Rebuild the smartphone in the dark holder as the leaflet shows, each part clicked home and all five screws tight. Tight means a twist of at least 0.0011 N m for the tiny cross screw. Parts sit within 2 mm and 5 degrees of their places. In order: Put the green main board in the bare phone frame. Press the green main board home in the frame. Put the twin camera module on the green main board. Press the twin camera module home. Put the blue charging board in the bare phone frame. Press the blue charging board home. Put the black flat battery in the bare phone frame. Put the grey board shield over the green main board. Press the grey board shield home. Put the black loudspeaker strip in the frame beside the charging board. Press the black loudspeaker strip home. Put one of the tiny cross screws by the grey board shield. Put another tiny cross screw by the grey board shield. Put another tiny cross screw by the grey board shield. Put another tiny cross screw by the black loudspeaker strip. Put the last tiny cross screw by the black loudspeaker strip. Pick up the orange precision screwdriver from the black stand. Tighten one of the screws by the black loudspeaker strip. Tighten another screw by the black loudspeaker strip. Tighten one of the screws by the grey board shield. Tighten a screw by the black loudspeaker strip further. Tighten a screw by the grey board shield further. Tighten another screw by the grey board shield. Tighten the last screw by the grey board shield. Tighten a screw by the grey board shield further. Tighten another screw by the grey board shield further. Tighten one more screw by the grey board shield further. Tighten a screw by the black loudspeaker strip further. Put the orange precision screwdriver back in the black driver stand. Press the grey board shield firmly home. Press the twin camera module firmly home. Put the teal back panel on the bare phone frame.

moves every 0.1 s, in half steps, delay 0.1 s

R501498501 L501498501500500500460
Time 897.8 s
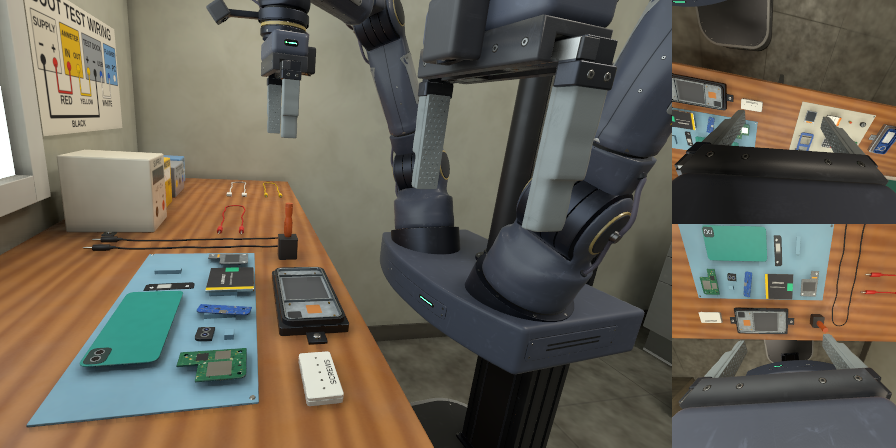C516 R480503391500600500467500594110e518445460 L525509313500600500533500406110e594441350

R500498514 L493504504500500500460
R498500531 L479516510500500500460
R494500552 L464528518
R491498572 L450538524500502500460
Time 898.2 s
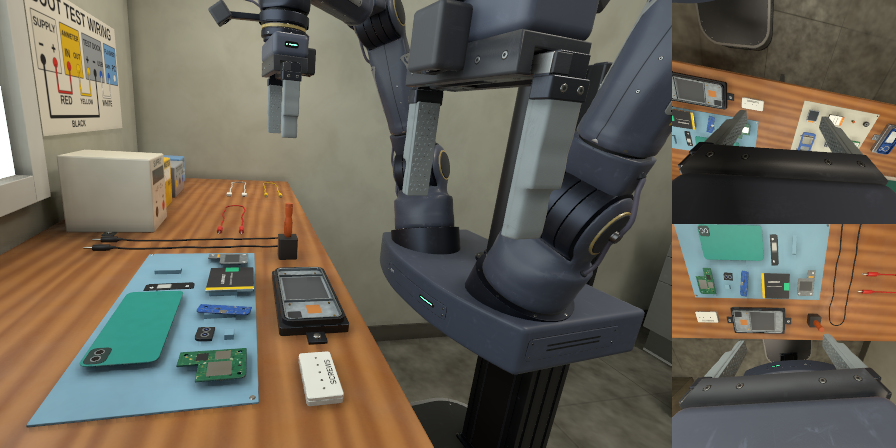C516 R479503396500600500467500594110e519444464 L521512315500600500533500406091e591441348

R490498591 L435550527499504501468
R488498605 L424558530499506501500
R488498611 L420562531500506500500
R488498613 L419564533500506500500
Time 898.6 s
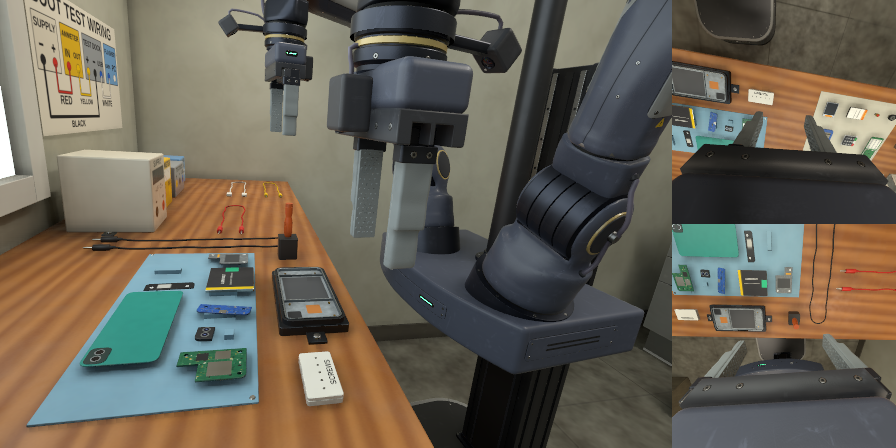C516 R476503417500600500467500594110e524441479 L506524320501600500530500404059e578444343

R489500612 L420564531499504501500
R488498613 L420566531499504501500
R486498612 L421566530500504503500
R487498615 L420570531500506503500
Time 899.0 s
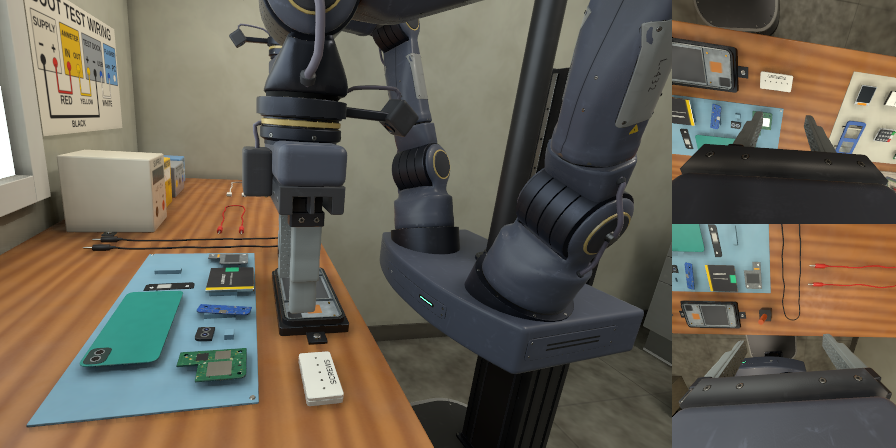C516 R474503439500600500467500594110e533440491 L489537327500600500527500404059e561449339

R488500613 L428566528
R488498613 L438560524500504500500
R488498613 L454550516500504500500
R486498612 L470540510
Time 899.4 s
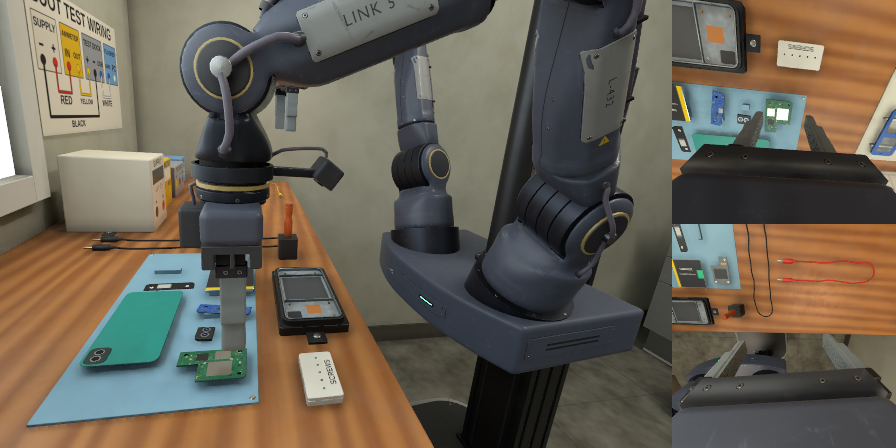C516 R471503463501600500467501594110e541441499 L476550332501600500523500403059e546457339

R491500602 L486524506
R492500592
R493498574
R494498555
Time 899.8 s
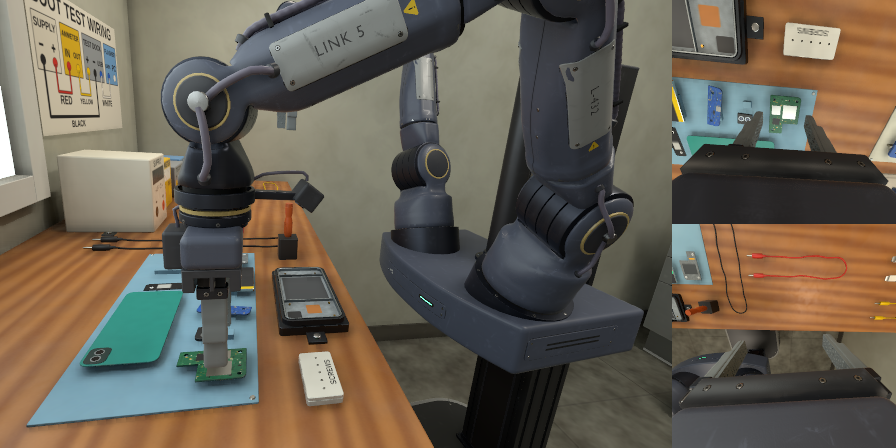C516 R469503482501600500467501594110e545441501 L474553333500600500523500403059e544459339

R498498531
R500498514
hold
hold
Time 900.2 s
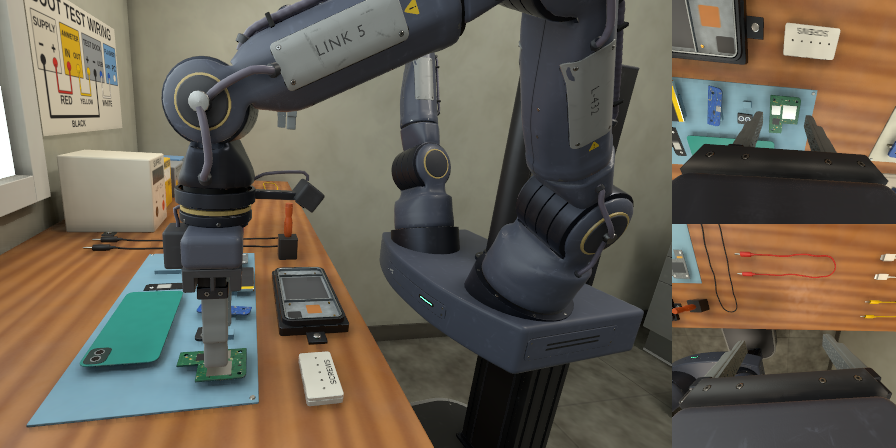C516 R468503486501600500467500594110e545441501 L474553332500600500523500403059e544459339

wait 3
L503498500
R503498500
hold
hold
L501502501
L499518499
R503500500 L496532499499502501500
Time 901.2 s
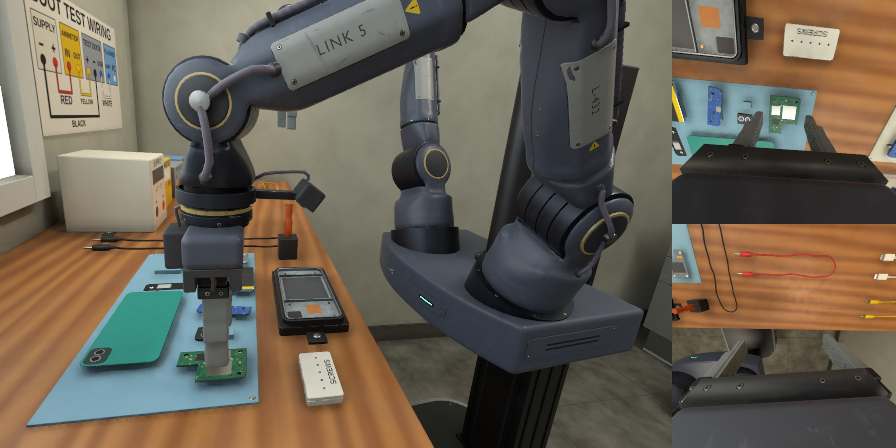C516 R469503486501600500467500594110e545441501 L474554333500600500523500403059e543459338

L497534497
L500522500
hold
L503502500
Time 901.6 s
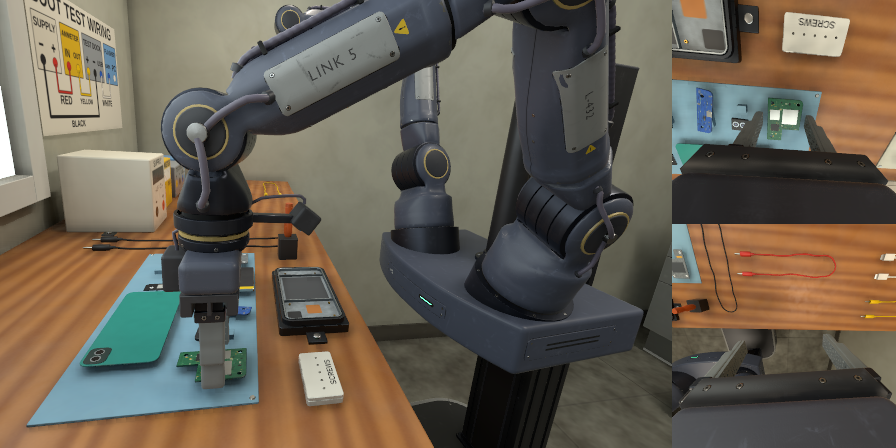C516 R469503486501600500467500594110e545441501 L474560332500600499522499403059e541461338

hold
R503498500 L501498499500500500485
hold
L501498501
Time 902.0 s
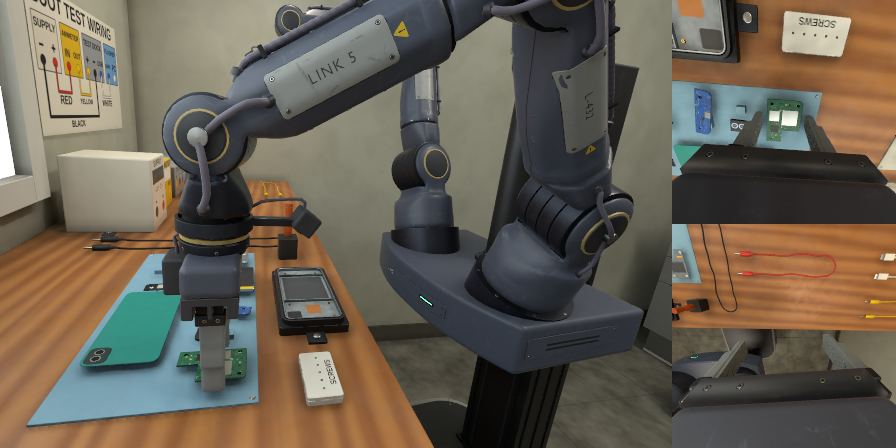C516 R469503486501600500467500594110e545441501 L474560332500600499522499403059e541461338

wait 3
L501498499500500500496
hold
hold
L501500501
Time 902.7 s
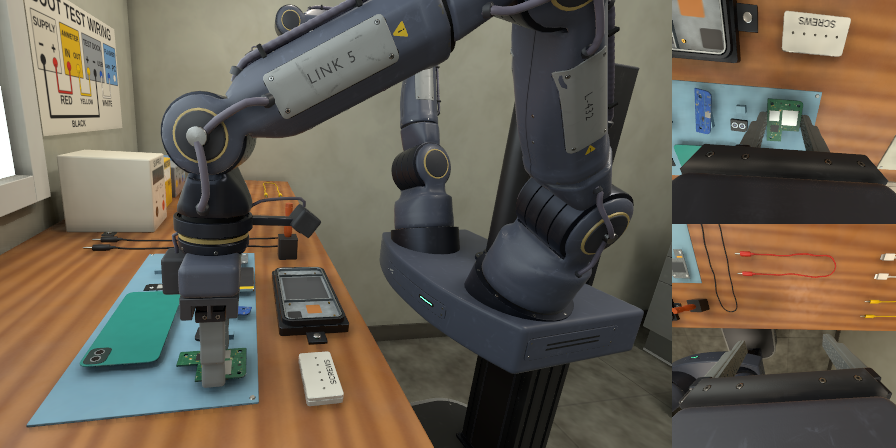C516 R469503486501600500467500594110e545441501 L474560332500600499522499403048e541461338

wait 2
L503490500
L504478504
L517466519
L532462539
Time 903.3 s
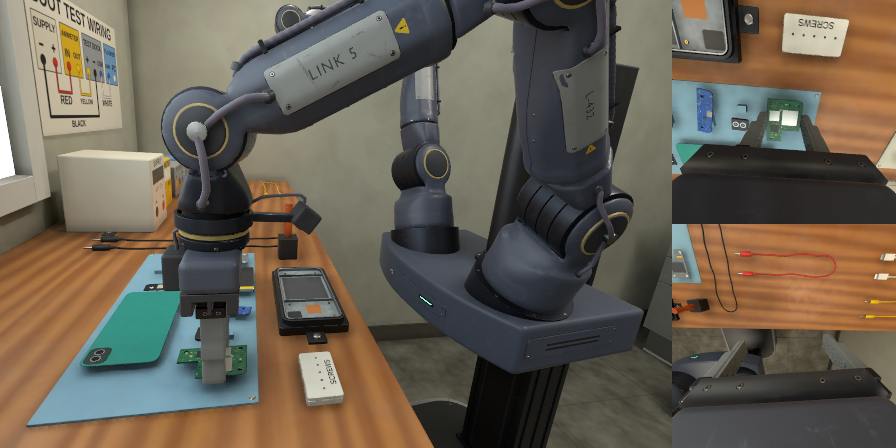C516 R469503486501600500467500594110e545441501 L474557333500600499522499403048e543459339

L549468561
L559480574
L565492579
L565498579501498499500
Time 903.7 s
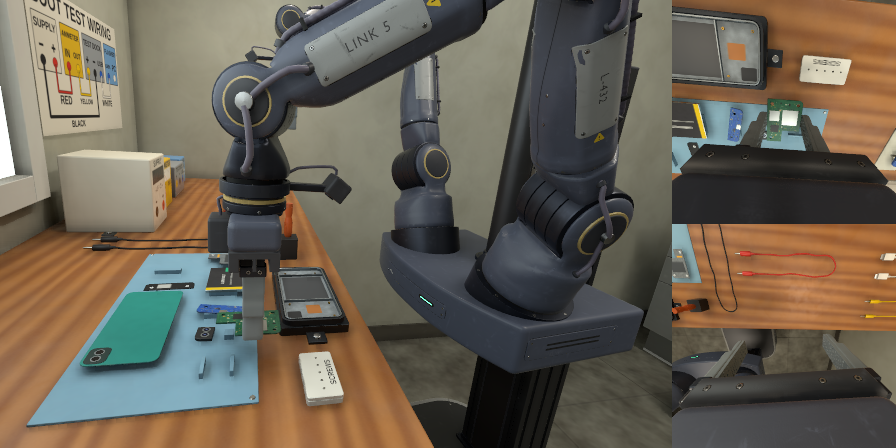C516 R469503486501600500467500594110e545441501 L484552345500600499522499403048e552451344

L559502574
L554504566
L539508546
L526510531
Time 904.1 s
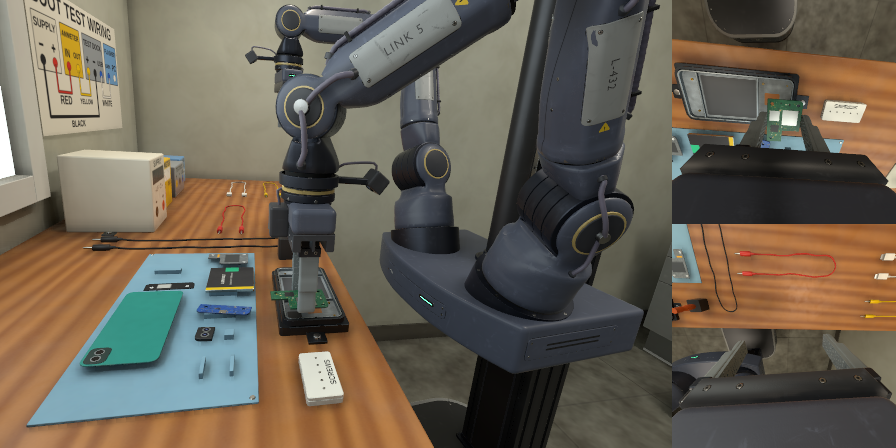C516 R469503486501600500467500594110e545441501 L496553360500600499523499403048e557447347

L513508515
hold
L503500500
hold
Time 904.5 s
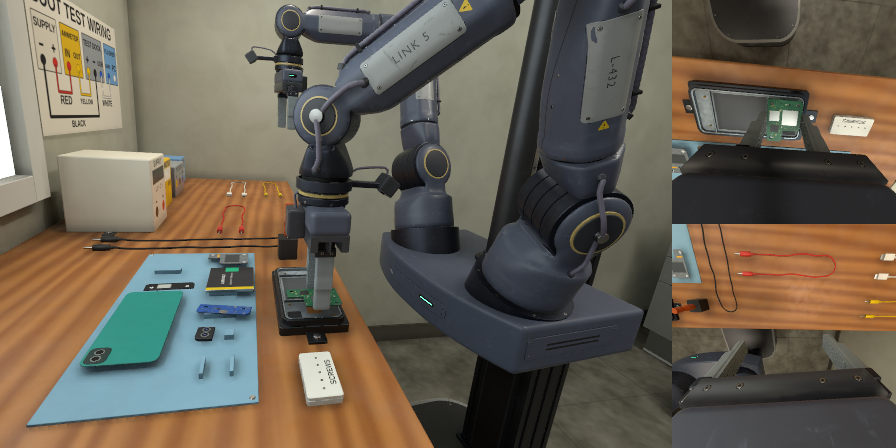C516 R469503486501600500467500594110e545441501 L498554362500600500523500403048e557447348

hold
L501508499
L499516499501502501500
L499518499
L500510497499500501514
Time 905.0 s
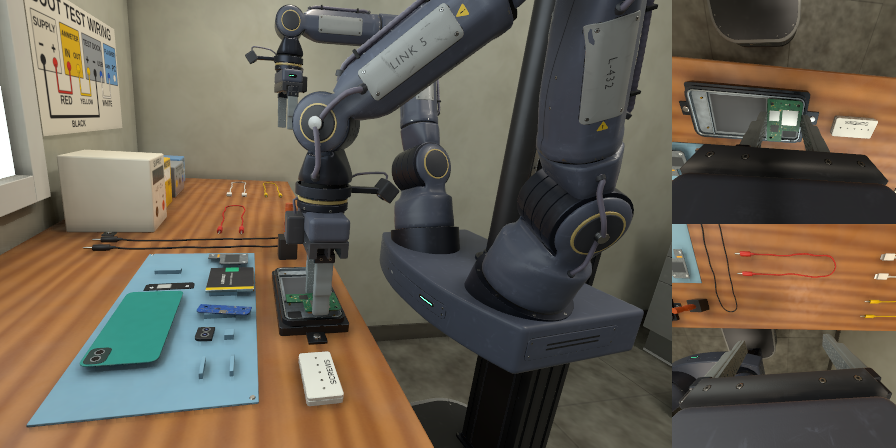C516 R469503486501600500467500594110e545441501 L497557362500600500522500403048e556448347

L501504499499500501505
hold
hold
hold
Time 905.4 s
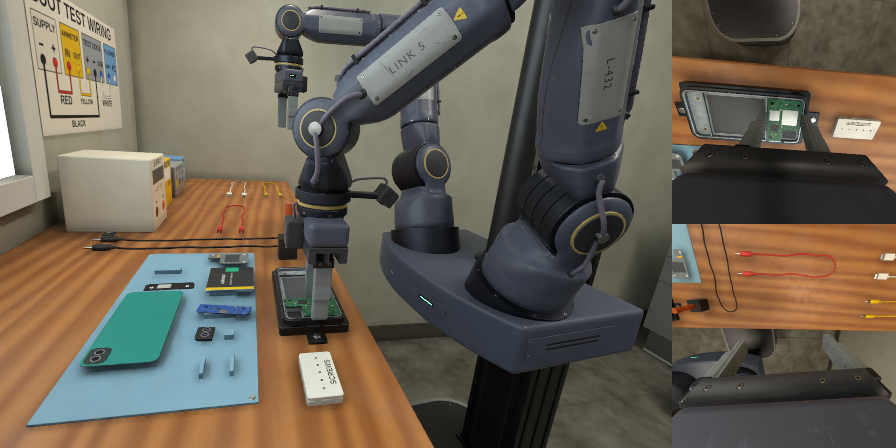C516 R469503486501600500467500594110e545441501 L497558362500600500522500403062e555448348

hold
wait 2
L503496500
L501496496
L505496472
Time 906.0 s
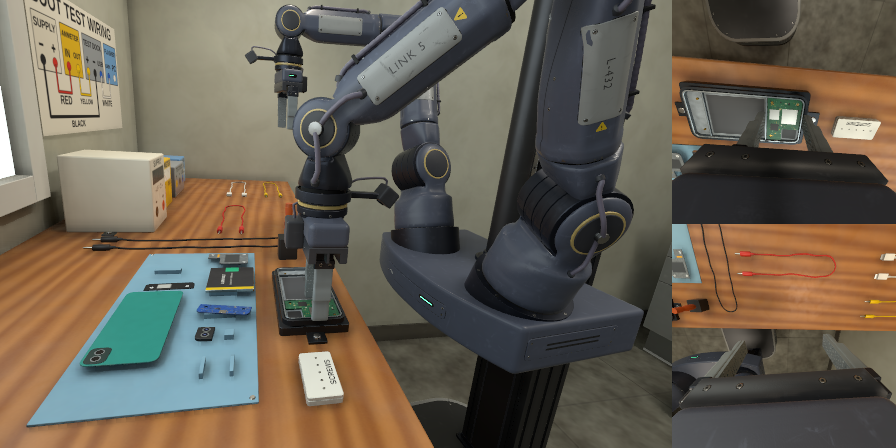C516 R469503486501600500467500594110e545441501 L498557362500600500522500403053e556448348

L506498448500498500500
L506502456
L504506482
L501508499
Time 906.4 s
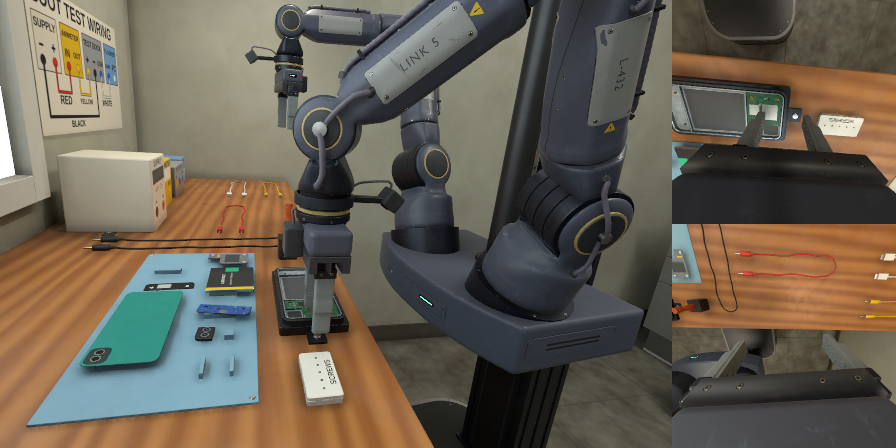C516 R469503486501600500467500594110e545441501 L498558355500600500523500403053e557448345

L503508500
hold
hold
hold
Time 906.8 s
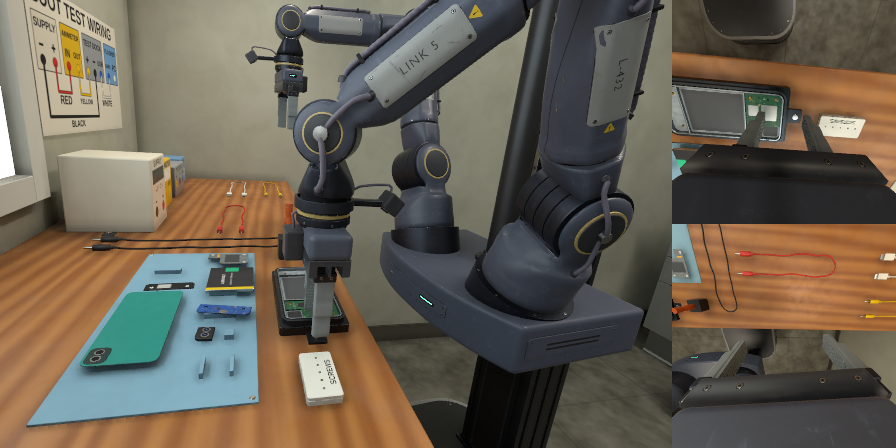C516 R469503486501600500467500594110e545441501 L498558355499600500523500403053e557448345

L491492497
L477482495499502499483
L453476491500504500500
L436478486500504500500
L413482480500506500500
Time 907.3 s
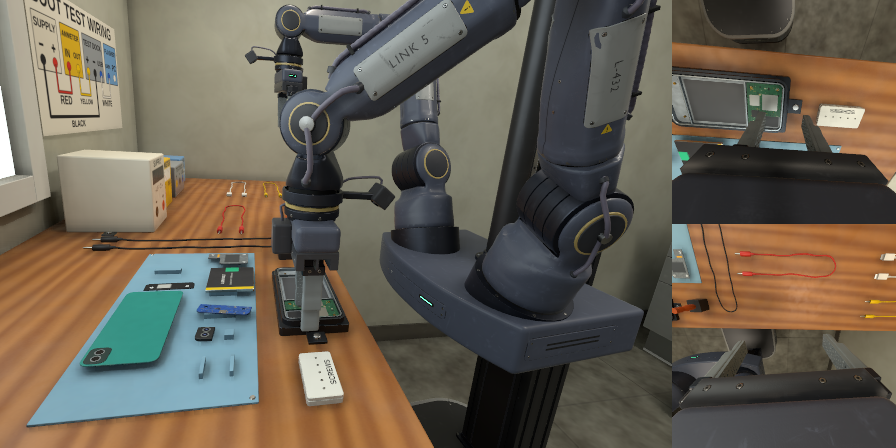C516 R469503486501600500467500594110e545441501 L491555353500600500521500402038e553450345

L405488478500506500500
L409494479499506501500e436542491
L422498483499506501500
L442504488
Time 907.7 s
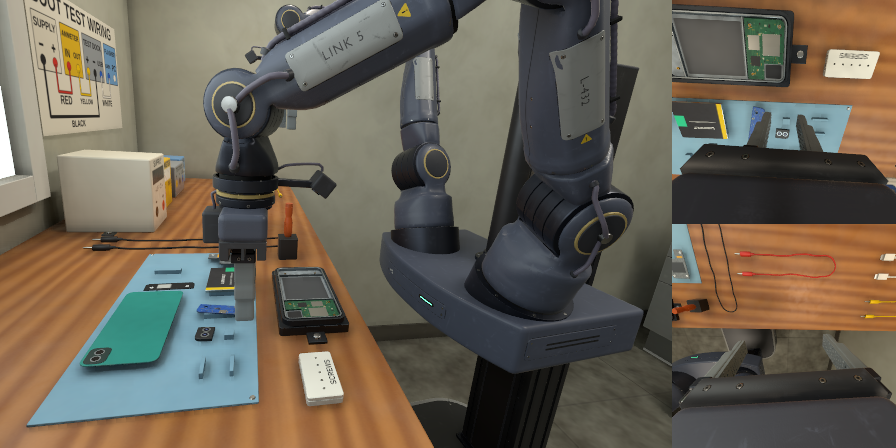C516 R469503486501600500467500594110e545441501 L473553349500600500517500402036e540458344

L460508492
L480506495
hold
hold
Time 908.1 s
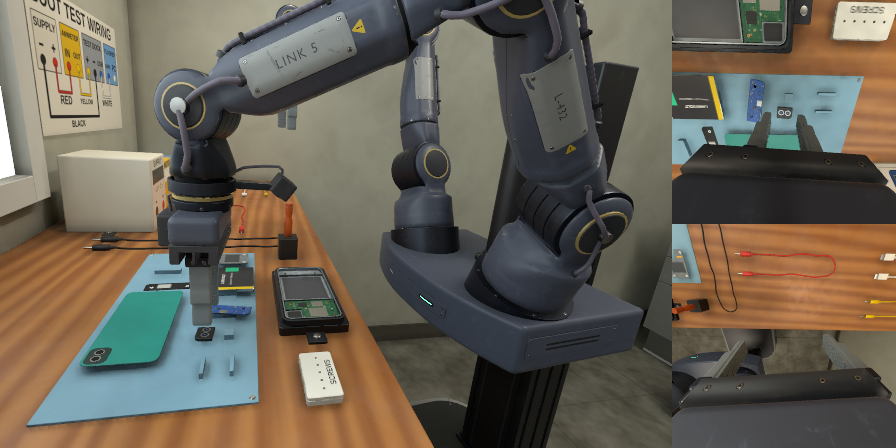C516 R469503486501600500467500594110e545441501 L465554348500600500516500401036e536461344

hold
L503520500500502500500
L503538500
L504538499
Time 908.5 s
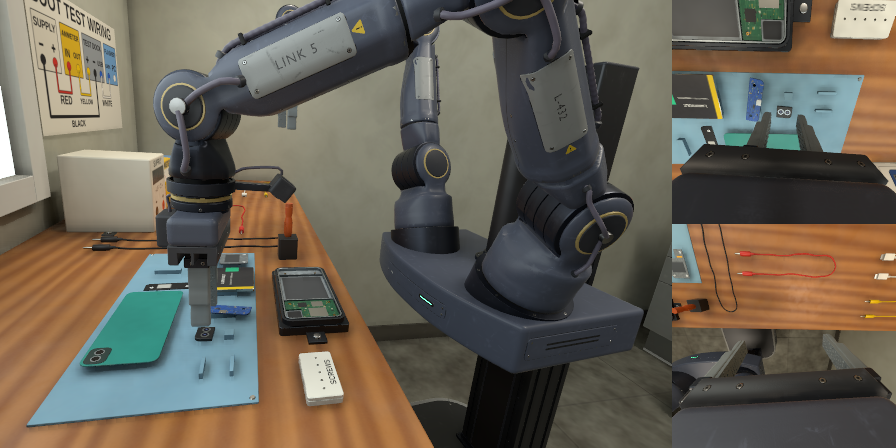C516 R469503486501600500467500594110e545441501 L465557348500600500515500401036e534463343

L501520499
L503508500
hold
hold
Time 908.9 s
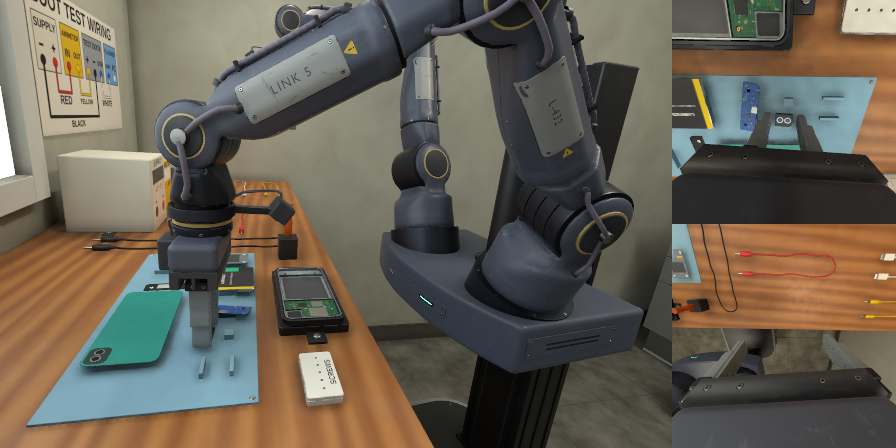C516 R469503486501600500467500594110e545441501 L465561348500600500515500401036e534464343

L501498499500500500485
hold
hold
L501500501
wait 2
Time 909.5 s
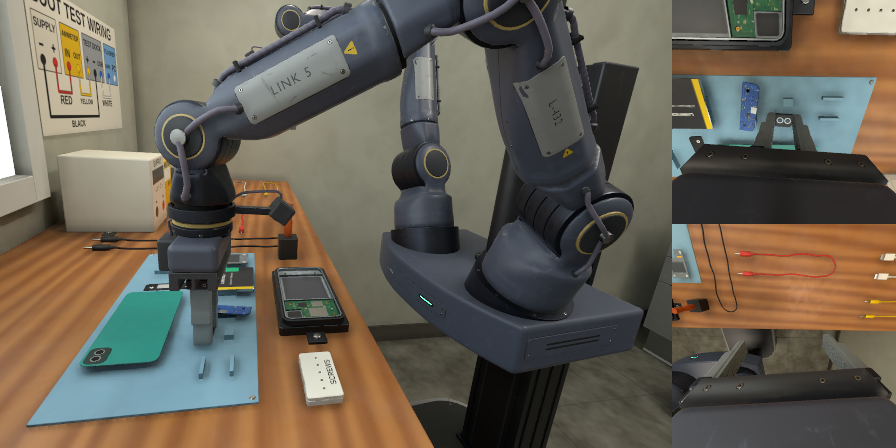C516 R469503486501600500467500594110e545441501 L465561348500600500515500401025e534464343

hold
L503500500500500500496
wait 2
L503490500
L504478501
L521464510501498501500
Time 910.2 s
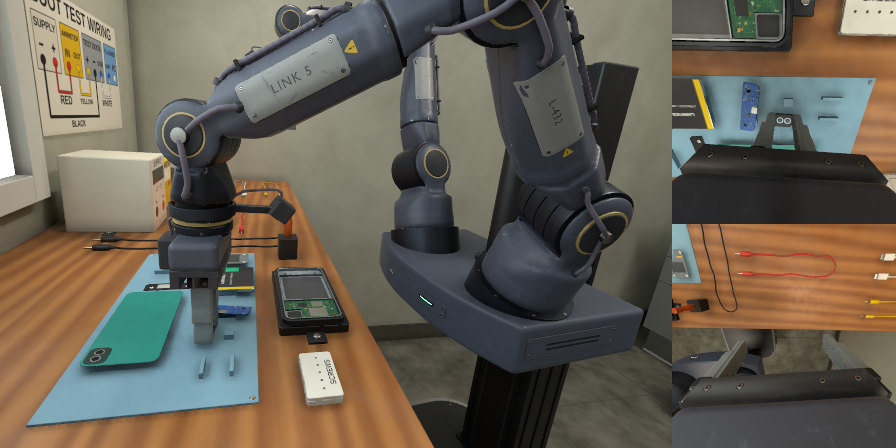C516 R469503486501600500467500594110e545441501 L466560348500600500515500401025e534463343

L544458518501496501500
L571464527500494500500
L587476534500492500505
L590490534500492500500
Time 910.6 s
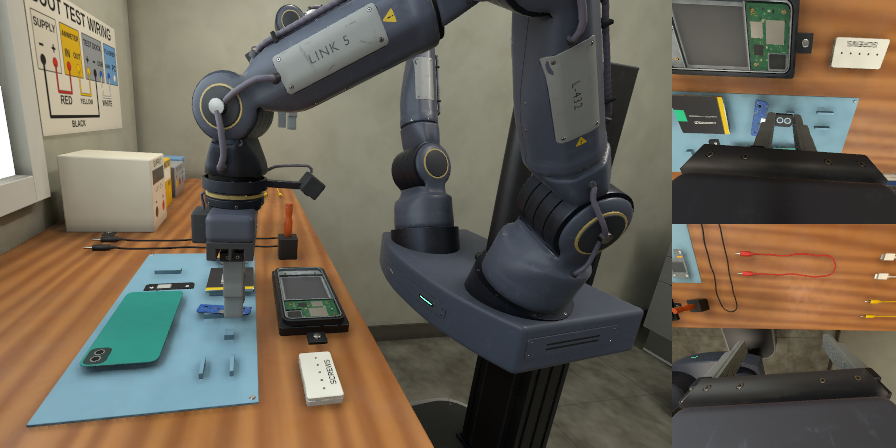C516 R469503486501600500467500594110e545441501 L478553353499600500519500402025e545454345

L578500531500494500500
L558508523
L540510516501498499500
L520506508501498499500
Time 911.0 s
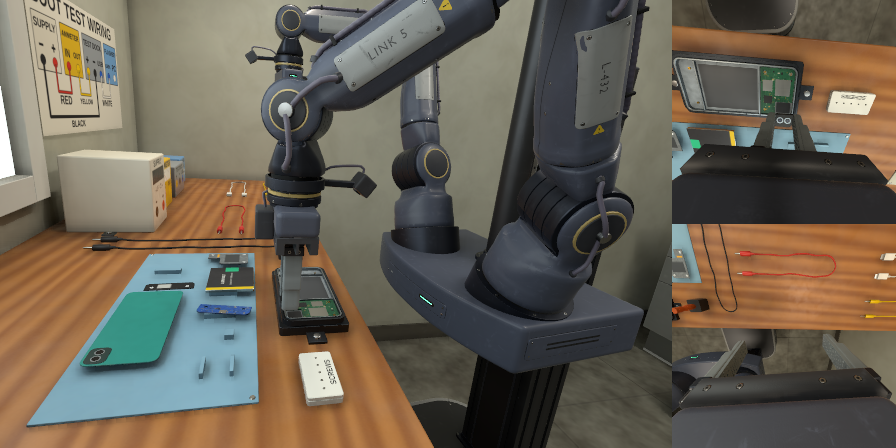C516 R469503486501600500467500594110e545441501 L490554357499600500522500402025e553449346

L509502503
hold
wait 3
L503508500
L503516500
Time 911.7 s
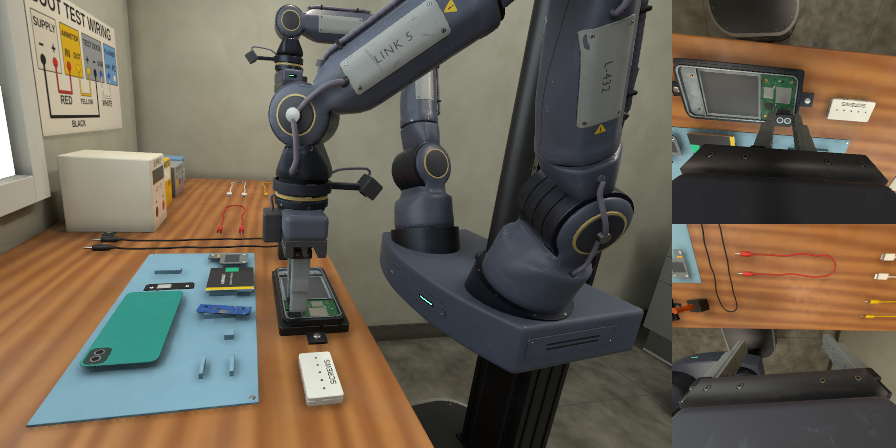C516 R469503486501600500467500594110e545441501 L491554358500600500523500403025e553449346

L501516499
L501510499500502500514
L500504500499502501506
hold
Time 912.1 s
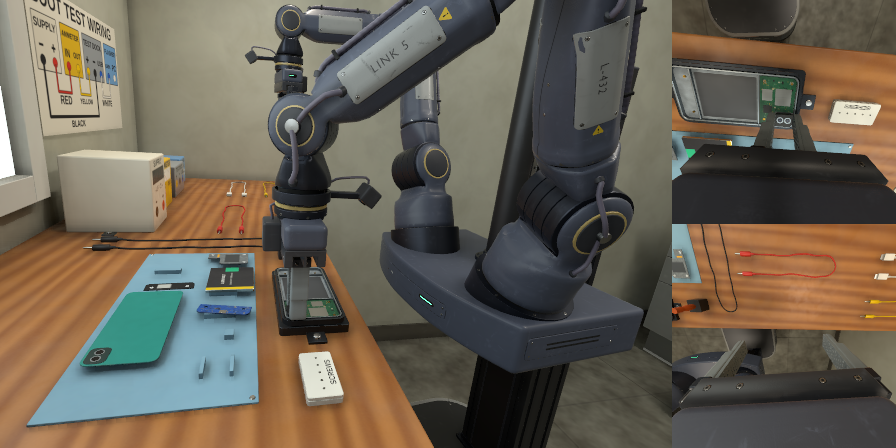C516 R469503486501600500467500594110e545441501 L491557358500600500522500402025e552450346

L501500501500500500500
L503500500
hold
hold
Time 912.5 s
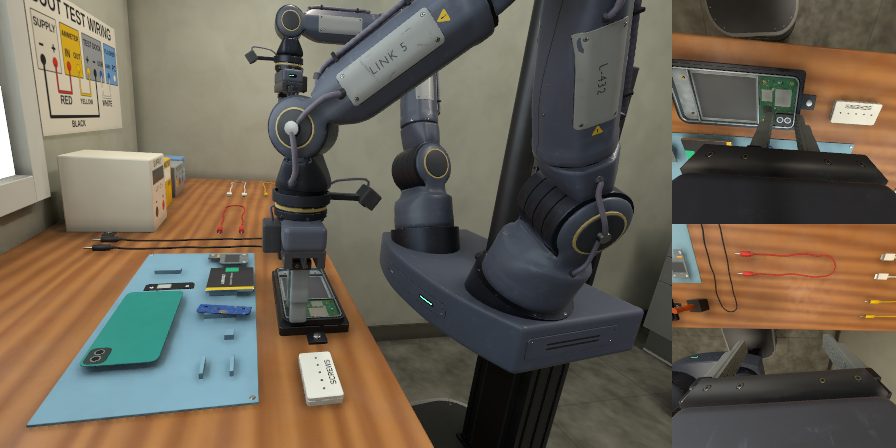C516 R469503486501600500467500594110e545441501 L491558358500600500522500402031e552450346

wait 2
L501496499
L503492497
L505494483500498500500
L511498469
L509502473
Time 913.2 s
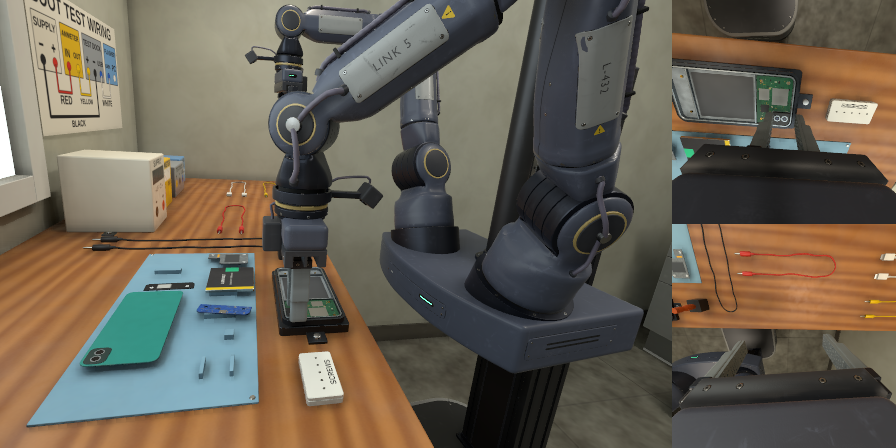C516 R469503486501600500467500594110e545441501 L492557355500600500523500403031e553450345

L507504490
L503506500
L501508501
hold
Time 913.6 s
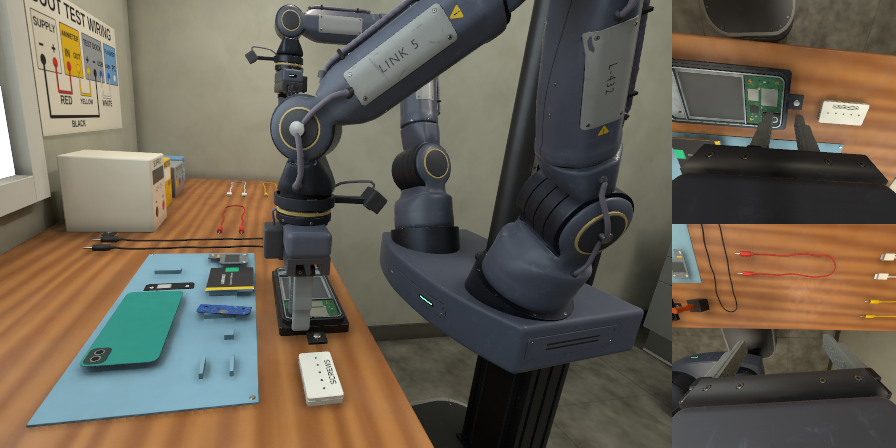C516 R469503486501600500467500594110e545441501 L493558353500600500523500403030e553450344

hold
hold
L494494503500502500500
L485484505500504500500
L466476509499508501500
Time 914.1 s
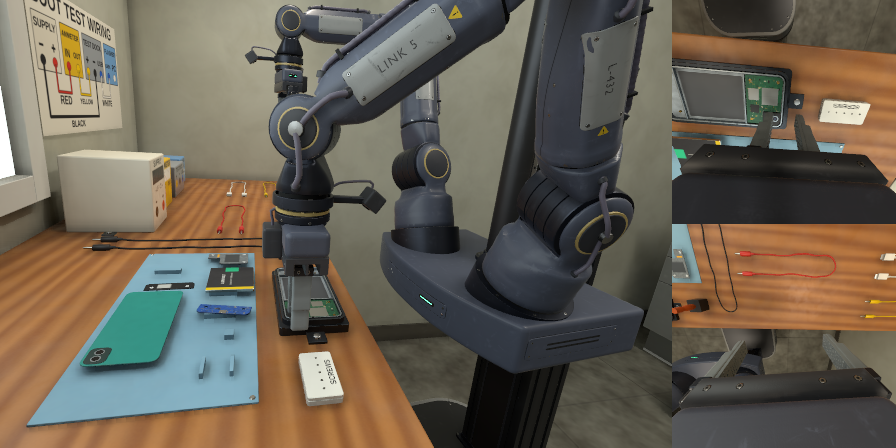C516 R469503486501600500467500594110e545441501 L491557354500600500521500402031e553450345

L454476514499512501500
L437480520500516500500
L428486520500518500500
L428492520499516501500
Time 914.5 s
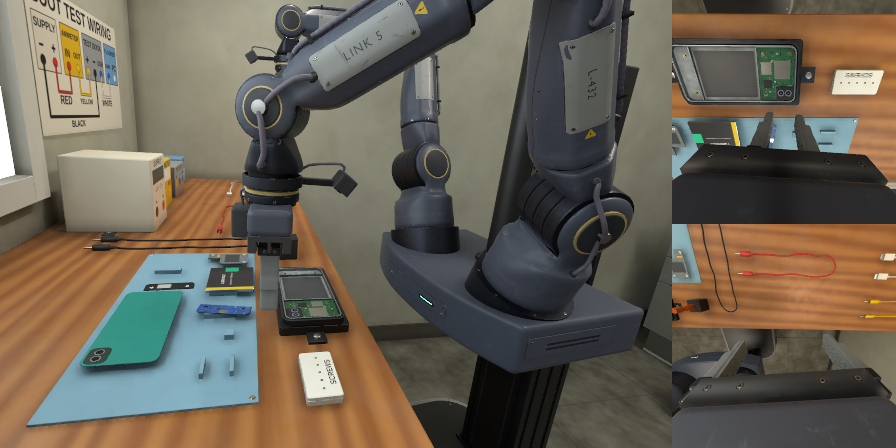C516 R469503486501600500467500594110e545441501 L479553357500600500511500401031e545454346

L439498517499514501500
L454504514501512501500
L470508508501508501500
hold
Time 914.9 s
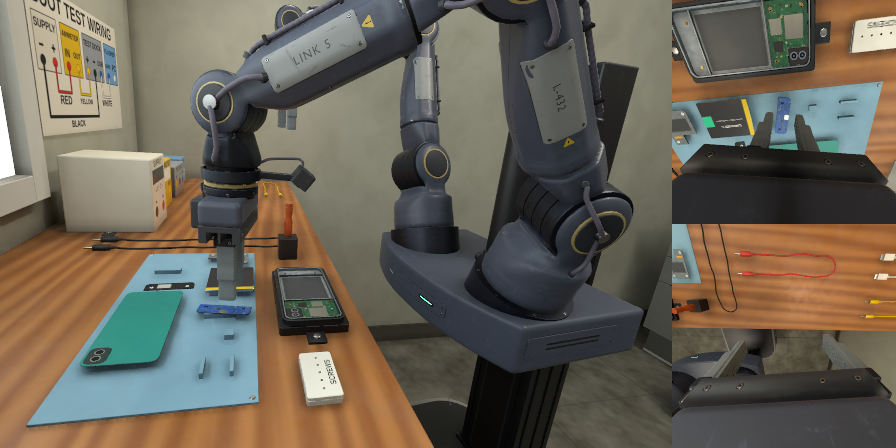C516 R469503486501600500467500594110e545441501 L468553360500600500503500400031e537458348

hold
hold
L501500499
L500502500
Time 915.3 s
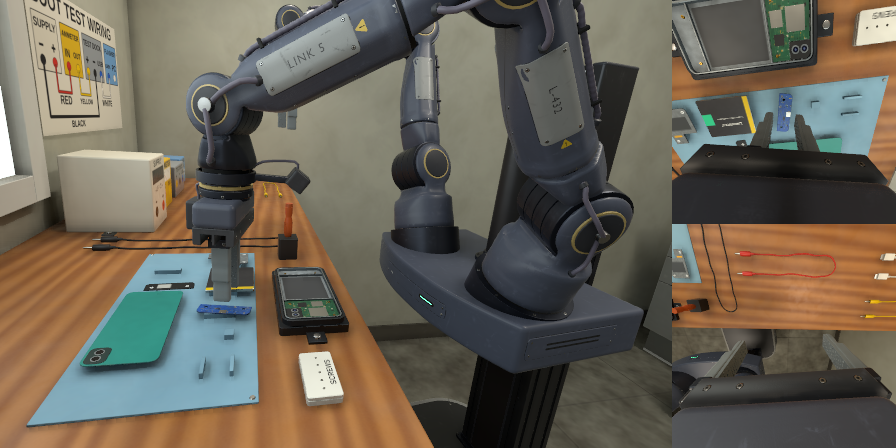C516 R469503486501600500467500594110e545441501 L468554360499600500502500400031e537458348

L499518499
L499532499499500499500
L500534497
L500520500
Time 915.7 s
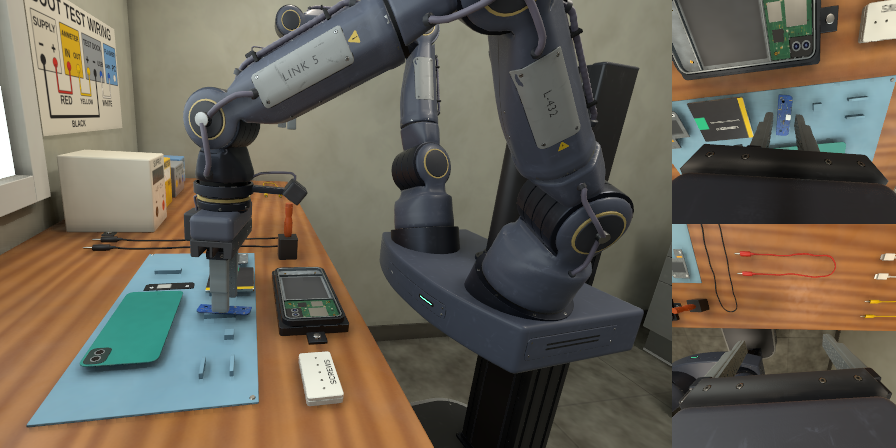C516 R469503486501600500467500594110e545441501 L467559360500600499502499400031e534461348

L503510500
L503502500
hold
L500498500501500501486
hold
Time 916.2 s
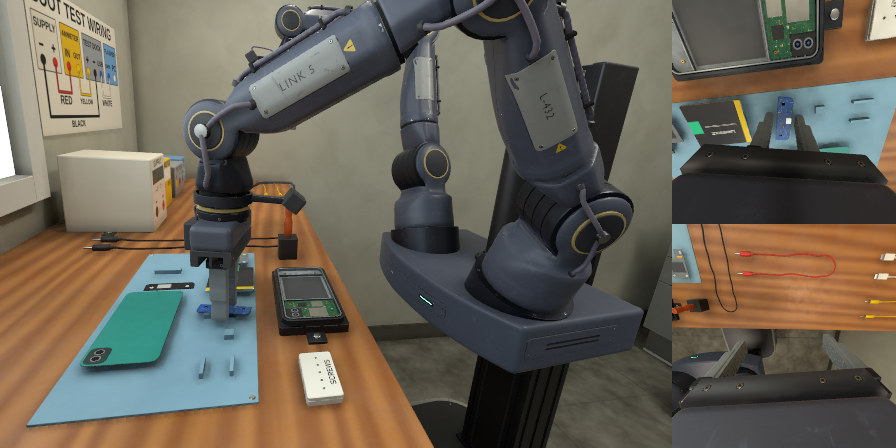C516 R469503486501600500467500594110e545441501 L467560360500600499502499400031e534461348

hold
L503498500
hold
hold
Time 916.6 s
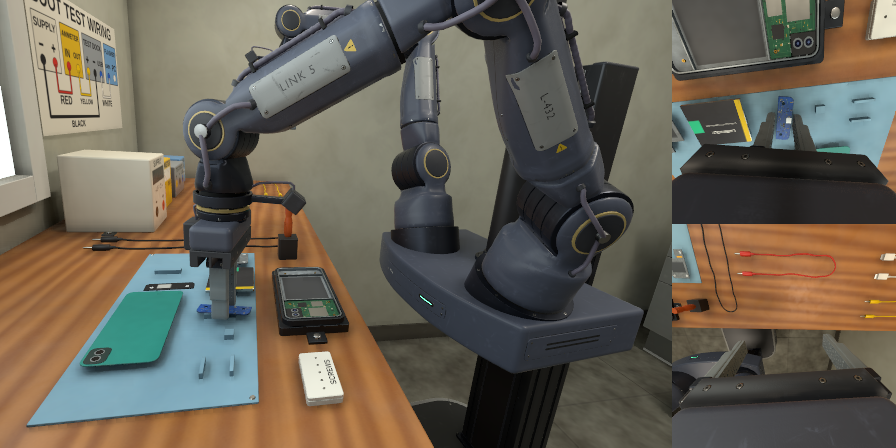C516 R469503486501600500467500594110e545441501 L467560360500600500502500400020e534461348

hold
L501498499500500500495
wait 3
L501490501
L503480503500502500500
L509470511500520500500
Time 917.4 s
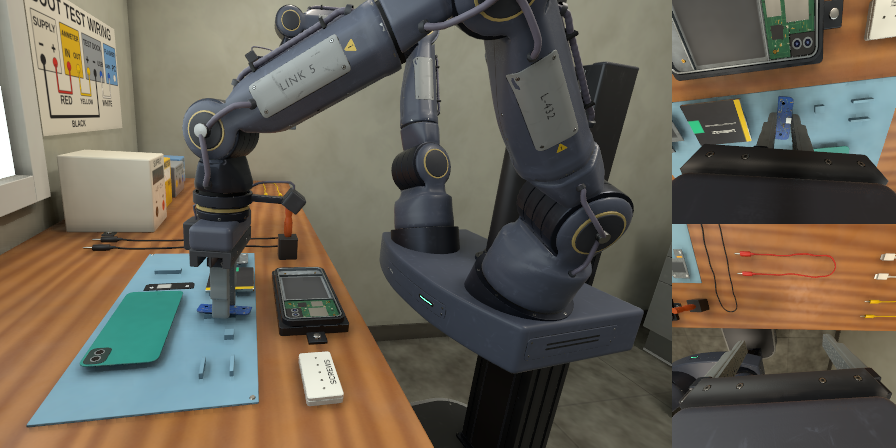C516 R469503486501600500467500594110e545441501 L467559360500600500502500400020e534461348

L516470521500542500500
L522476529500566500500
L525484532500584500500e514498483
L526490533499594499500
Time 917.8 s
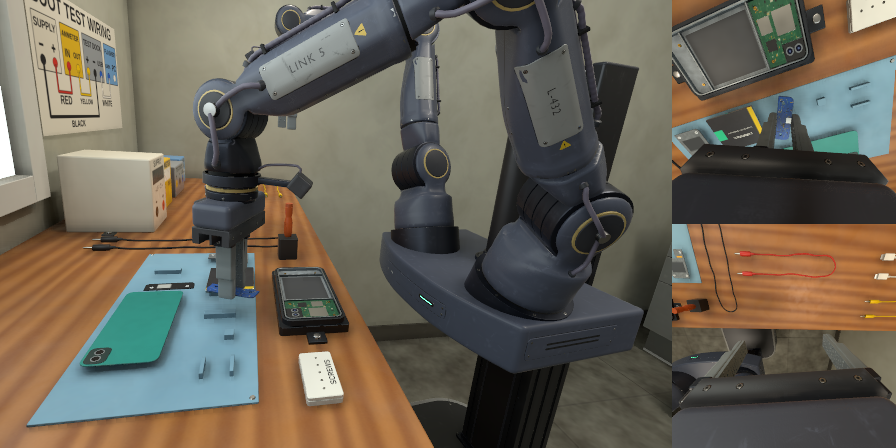C516 R469503486501600500467500594110e545441501 L470554365500600500468500405020e538458346

L526492533500596500500
L525492535500596500500
L526494536500596500500
L526496536500596500500
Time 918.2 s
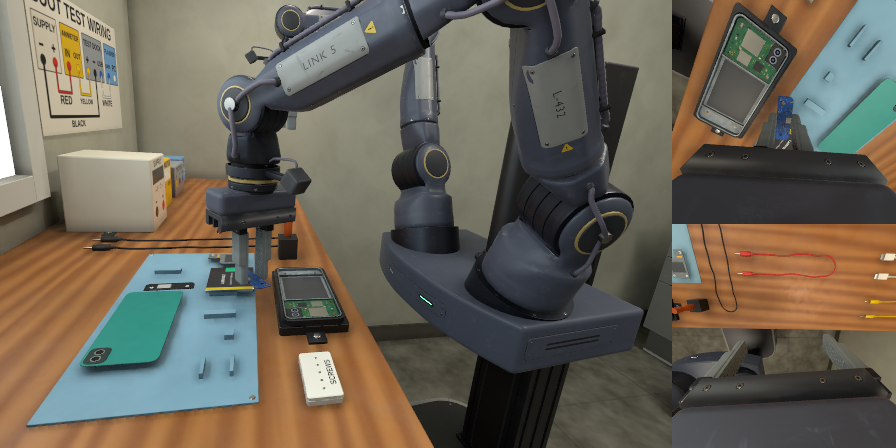C516 R469503486501600500467500594110e545441501 L475552372500600500415500447020e540458344

L526498536500596500500
L526498536500596500500
L526500536500598500500
L526500533500598500500
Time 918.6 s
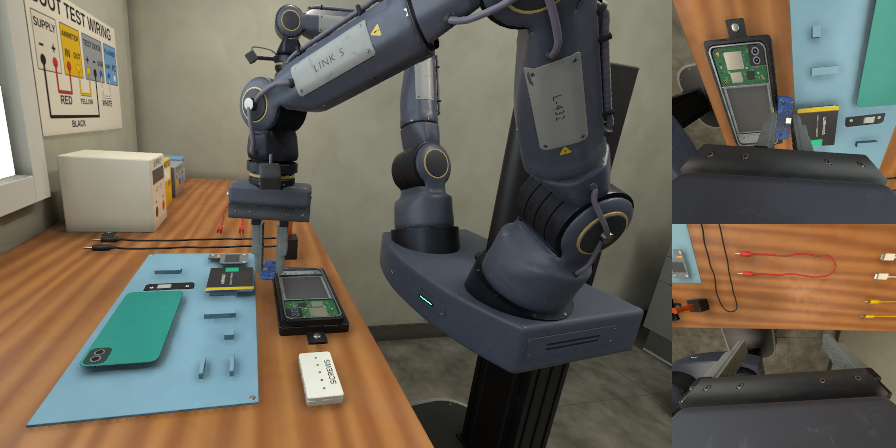C516 R469503486501600500467500594110e545441501 L480552379500600500401500512020e540459342

L528500535500596500500
L526502536500594500500e491516486
L525502535500594500500
L523504531500586500500
